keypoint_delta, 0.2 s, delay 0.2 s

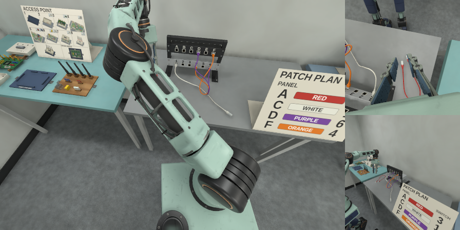R -101 457 543, 11 94 -32, -95 1 -31, 30. Base. Camera 641, 0 85 53, 100 0 0

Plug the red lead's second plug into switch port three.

R500500500 B500512494
